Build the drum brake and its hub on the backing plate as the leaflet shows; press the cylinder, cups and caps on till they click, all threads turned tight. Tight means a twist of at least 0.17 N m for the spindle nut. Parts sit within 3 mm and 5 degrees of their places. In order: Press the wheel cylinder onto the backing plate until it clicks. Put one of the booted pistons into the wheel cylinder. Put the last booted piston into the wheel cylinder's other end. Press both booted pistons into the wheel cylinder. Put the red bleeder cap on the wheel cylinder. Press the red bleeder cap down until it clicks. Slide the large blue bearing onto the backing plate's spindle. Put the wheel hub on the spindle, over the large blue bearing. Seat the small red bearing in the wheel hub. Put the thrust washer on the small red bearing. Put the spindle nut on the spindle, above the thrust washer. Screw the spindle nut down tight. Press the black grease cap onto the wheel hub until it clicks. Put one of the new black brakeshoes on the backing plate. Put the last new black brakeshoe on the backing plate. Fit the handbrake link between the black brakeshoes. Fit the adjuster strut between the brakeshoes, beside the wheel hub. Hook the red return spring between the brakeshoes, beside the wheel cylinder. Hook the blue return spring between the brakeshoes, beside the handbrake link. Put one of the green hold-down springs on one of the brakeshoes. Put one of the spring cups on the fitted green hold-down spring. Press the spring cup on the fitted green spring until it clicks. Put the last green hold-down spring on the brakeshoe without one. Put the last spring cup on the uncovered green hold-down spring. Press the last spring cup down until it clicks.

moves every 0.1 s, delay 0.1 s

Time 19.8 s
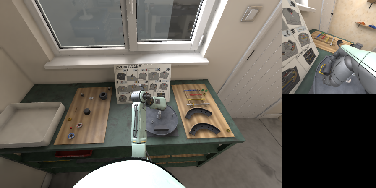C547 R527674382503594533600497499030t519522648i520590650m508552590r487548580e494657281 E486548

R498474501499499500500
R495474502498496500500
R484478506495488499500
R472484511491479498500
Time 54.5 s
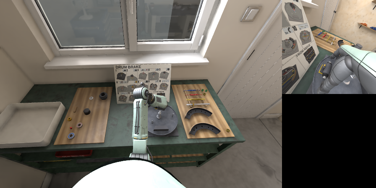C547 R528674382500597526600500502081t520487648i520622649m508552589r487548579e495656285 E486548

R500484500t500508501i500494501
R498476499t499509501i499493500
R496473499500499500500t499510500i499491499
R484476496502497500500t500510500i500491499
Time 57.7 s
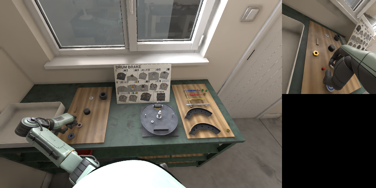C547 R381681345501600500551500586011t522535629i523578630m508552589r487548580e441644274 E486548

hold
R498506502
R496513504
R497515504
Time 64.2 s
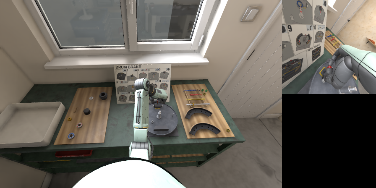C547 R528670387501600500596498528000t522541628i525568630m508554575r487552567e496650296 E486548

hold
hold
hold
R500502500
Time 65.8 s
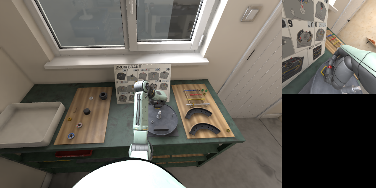C547 R528673387502600502596497528002t522540629i525569630m508554575r487552567e495651294 E486548

Rt500496500i499504500
Rt500497500
Rt500499500m500499503r500499502
Ri500502500m500499507r500497507
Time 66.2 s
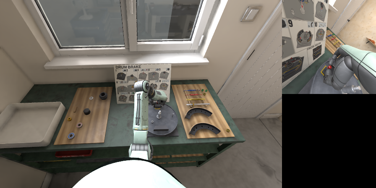C547 R528673387502600502596497528007t522537628i524573629m508554576r487552567e495651294 E486548

R500498500i500502501m500500508r500497508
R500494500m500500507r500498508
R501491499m500500507r500499506
R501490499
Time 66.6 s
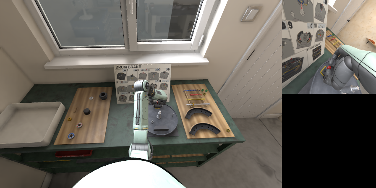C547 R528671387502600502596497528007t522537628i524575630m508553585r487548577e495651294 E486548

R500492499
hold
R500499500m500500501
Rr500500501
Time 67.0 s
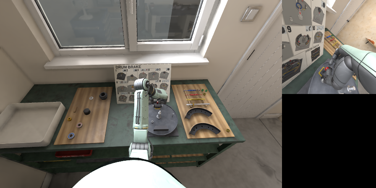C547 R528669386502600502596497528007t522537628i524575630m508553589r487548579e495650295 E486548

hold
Rt500503500i500497500
Rt500505500i500495500
hold
Rt500503500i500495500
Rt500502500i500495500
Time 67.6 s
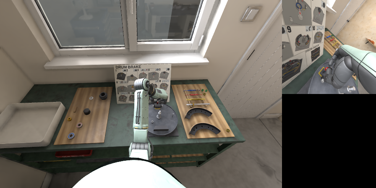C547 R528669386502600502596497528001t522541628i524571630m508553589r487548580e495650295 E486548

Rt500502500i500495500
Rt500503500i501495500
Rt500504500
Rt500504500
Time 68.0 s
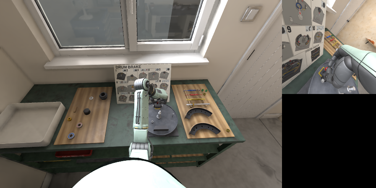C547 R528669386502600502596497528000t522544629i525565631m508553589r487548580e495650295 E486548

Rt500504500i500499500
R500502500t500504500
R500505500t501504497i501494497m500500499r500500499
R500507500t500501498i500497498m500499496r500500496
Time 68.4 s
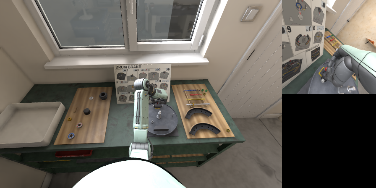C547 R528669386502600502596497528000t522548629i525564631m508553589r487548580e495650295 E486548

R500509500t502508495i502490495
R499512499t503516491i503485491m500500496r500500496
R499514499t503520489i503482488m500500496r500500497
R500517500m500500496r500500497
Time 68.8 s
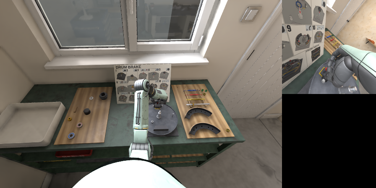C547 R528670387502600503596497528000t522548627i527561629m508552585r487548576e496650295 E486548

R500519500m500500496r500500497
R500520499m500500496r500501497
Ri503483490m500500496r500501497
R500517499r500501497
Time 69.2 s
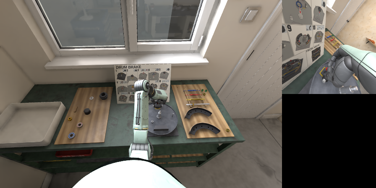C547 R528671388502600504596497528000t521548626i526561628m508552580r487549572e496651296 E486548

R500510499m500501498
R500503499r500501498
R500496499m500502499r500502499
R500493499m500501499r500502499
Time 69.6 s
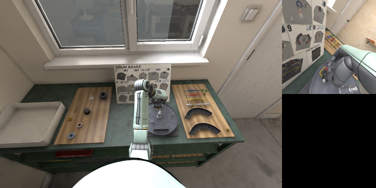C547 R528670387502600502596497528000t521549627i526561629m508553577r487550569e496650295 E486548

R500494499t505520488i504482488
Ri504483488
Rt504519489i503484489
Rt504518489
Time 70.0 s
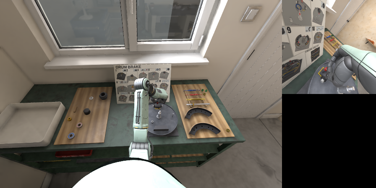C547 R528668386502600502596497528000t521549628i526561630m508554576r487552568e495650296 E486548

hold
Ri503484489m500500501
Rt504517490i503485490
Rt503513492i502489492m500501497r500501498
Rt503509494i502493495r500501497
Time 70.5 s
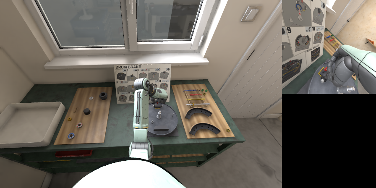C547 R528668386502600502596497528000t521549628i526561630m508554577r487552568e495650296 E486548

Rt502505496i501497497
R500499500t501501498i500499499m500501497r499501498
R500491500t500496500i498504501m500499501r500500501
R498481499t500485502i498516502m500499506r500497506
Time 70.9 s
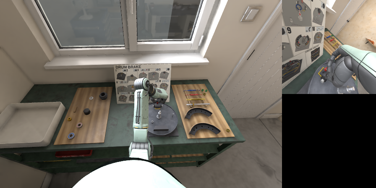C547 R528668386502600502596497528000t522548627i527562629m508555572r486552565e495650296 E486548

R487477495501495500500t500475502i497527502m500496513r501496512
R474480490501489501500i497525501m500499510r500495509
R459491484502483501500t500486501i497514500m499500507r500499508
R448502480502478501500t500495499m499501506
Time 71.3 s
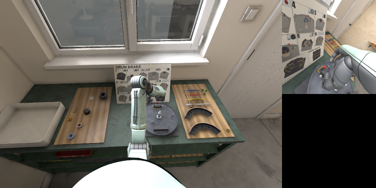C547 R520659384501600504592497539028t522524629i524589631m508552584r487547576e494650295 E486548

R443510478502475502500t500499499i499500499r500501503
R441511478502475503500m500500503
R441511478501475503500t500501500
R442511478501475503500
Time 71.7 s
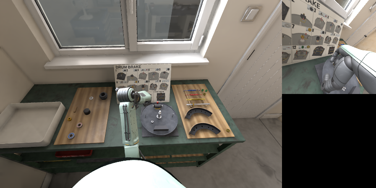C547 R495662374497600507572497570031t522522628i523591630m508553589r487548580e488657280 E486548

R442512479501475504500
R441511479501475504500t500501500i499499500
R441511478501474504500
R441511479500474504500
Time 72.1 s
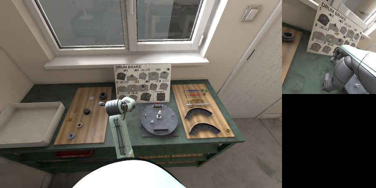C547 R469667365491599506541498591029t522523629i522590630m508553590r487548580e486661267 E486548

R441511479500475504500
R441511479500475505500
R441511479499475505500
R441512479499475504500
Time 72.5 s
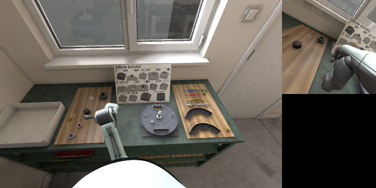C547 R443671356485599502504499600029t522523629i522590630m508553590r487548580e486663260 E486548

R441511480499475504500
R441511480498475504500
R441511480498474504500
R441511480498474504500
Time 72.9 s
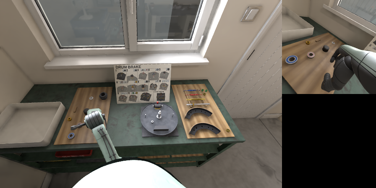C547 R417676346482598494467500594029t522523629i522590630m508553590r487548580e483663260 E486548

R444510481498477504500
R449509482498479504500
R459507486498483503500
R471505490498488502500
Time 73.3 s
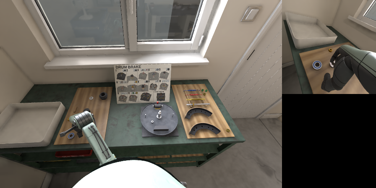C547 R393680338482597485437500577029t522523629i522590630m508553590r487548580e477661264 E486548

R483503495499493502500
R494501499
hold
hold
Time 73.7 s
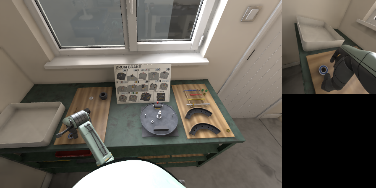C547 R387681336482597482430500572029t522523629i522590630m508553590r487548580e473660267 E486548

R498506497
R495512494
R495515494
R495513495
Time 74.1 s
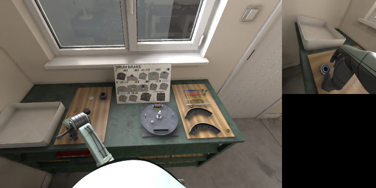C547 R386684334481597482430500572029t522523629i522590630m508553590r487548580e474660266 E486548

R497511497
R498509498
R499506499
hold
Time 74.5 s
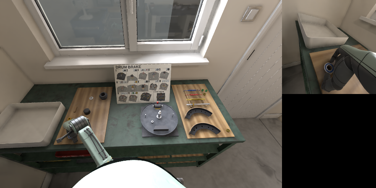C547 R385689333481597482430500572029t522523629i522590630m508553590r487548580e475661264 E486548

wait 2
Rt500503500i500497500
Rt501504500i501495500
Ri501495500
Rt501504500i501495500
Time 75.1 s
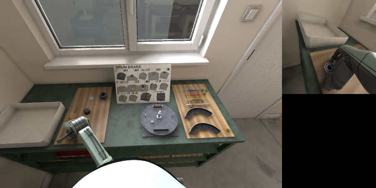C547 R385689333481597482430500572024t522526629i522586630m508553590r487548580e475661264 E486548

Ri500495500
Rt500499500i499500500
Rt501510497i502490496m500500498r500500498
Rt502522492i504479490m500500496r500500496
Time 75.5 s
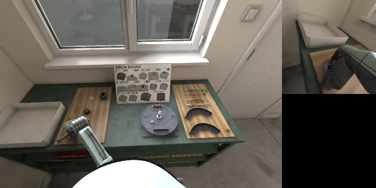C547 R385689333481597482430500572022t523527629i523583630m508553589r487548580e475661264 E486548

Rt503531486i506472484
Rt503530487m500500496r500500496
Rt503532486i506470484m500500496r500500497
Rm500500496r500500497
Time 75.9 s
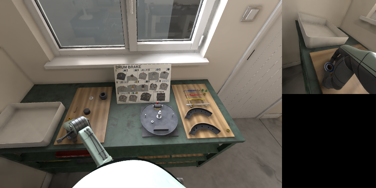C547 R385689333481597482430500572019t523529629i523582630m508553584r487548575e475661264 E486548

Rt502531485i506470483m500500496r500501497
Rm500500496r500501497
hold
R500496500m501500497r500501497
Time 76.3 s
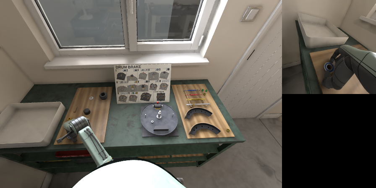C547 R385689333481597482430500572019t523530629i524582631m508553579r487549571e475661264 E486548

R500487500
R502479501m500501498r500501498
R507474501500501500500
R519474504500504500500r500502499
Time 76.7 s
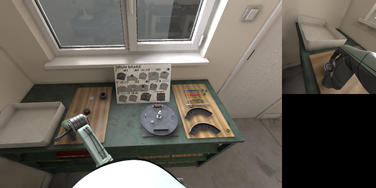C547 R385683333481597482430500572019t523530629i524583631m508553576r487550568e474660265 E486548

R536477508500507500500
R549482510500510500500
R557486511499511499500
R560488511499512499500
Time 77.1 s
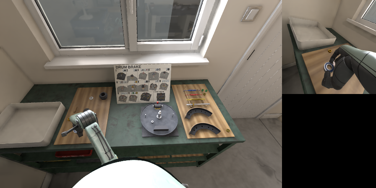C547 R402673336479597485440499580019t523530629i524583631m508554576r487552567e478661263 E486548

R561489512500512499500
R562489512500512499500
R562489512500512499500
R561489513500512499500
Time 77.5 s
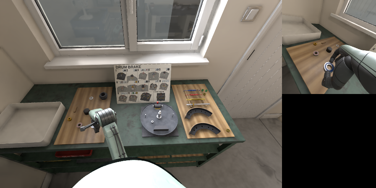C547 R429668342476596489455499590019t523530629i524583631m508554576r487552567e486663258 E486548

R561489513499513499500
R561489512499513499500
R561489512500512499500
R562489513500512499500
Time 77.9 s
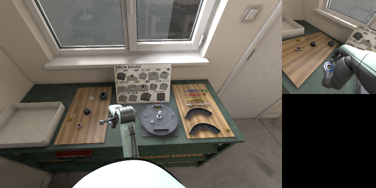C547 R456663347474596493473500596019t523530629i524583631m508554576r487552567e491664257 E486548

R561488513500512499500
R561489512500512499500
R561489512500512499500
R562489513500513499500
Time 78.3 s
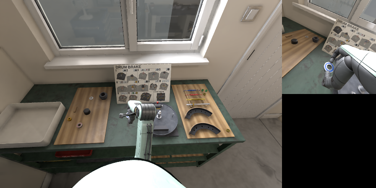C547 R482658352473596498491500600019t523530629i524583631m508554576r487552567e495663261 E486548

R562489513499513499500
R561488513499512499500
R561488513500512498500
R557494512500512498500
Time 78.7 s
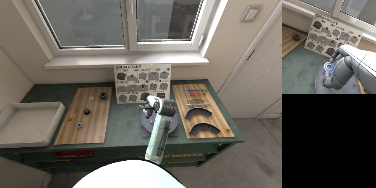C547 R509653358473596502510500600019t523530629i524583631m508554576r487552567e503661269 E486548

R549503510500511499500
R535513507500508499500
R518520504
R506518501
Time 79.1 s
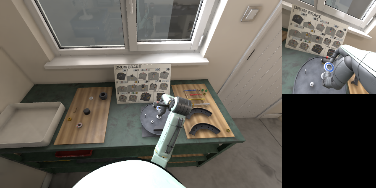C547 R527656361474597505523501597019t523530629i524583631m508554576r487552567e509659272 E486548

hold
R500502500
hold
hold
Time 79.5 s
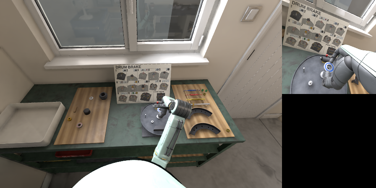C547 R528659362475597506523500597019t523530629i524583631m508554576r487552567e508660270 E486548

R499507501
R499514500
R499516500
R499515500
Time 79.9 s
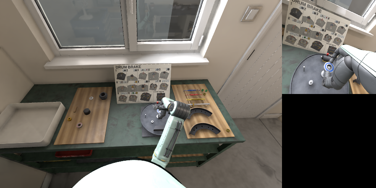C547 R528663362475597506523500597019t523530629i524583631m508554576r487552567e507660268 E486548

R499513500
R500510500
R499513500
R499515500
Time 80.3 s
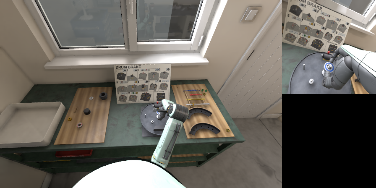C547 R528667362475597506523499597019t523530629i524583631m508554576r487552567e506661266 E486548

R499512500
R499508500
hold
hold
R499511500
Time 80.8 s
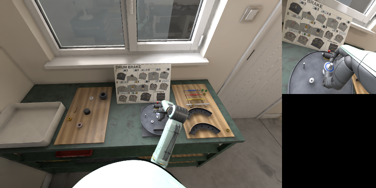C547 R528670362475597506523500597019t523530629i524583631m508554576r487552567e505662265 E486548

R499516500
R499519500
R499520500500500500500
R499519500
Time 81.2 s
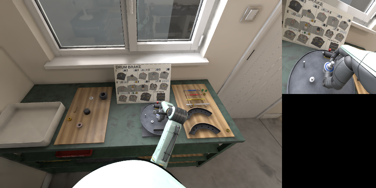C547 R528673362475597506523500597019t523530629i524583631m508554576r487552567e504662263 E486548

R498518500
R498513500
R499508500
R499504500
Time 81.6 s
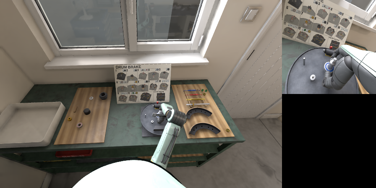C547 R528677362476597507523499597019t523530629i524583631m508554576r487552567e503663261 E486548

R500501500
R500500500
hold
hold
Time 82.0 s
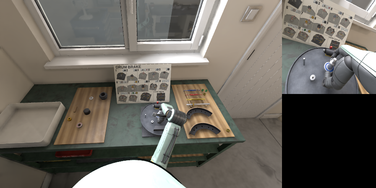C547 R528677362475597506523499597019t523530629i524583631m508554576r487552567e503663261 E486548

Rt501517494i502483493
Rt500499500i500499500
Ri500501500
Rt500499500
Rt500499500
Rt500499500i500501500
Rt500496500i500503500
Ri500503500
Rm500500501r500499501
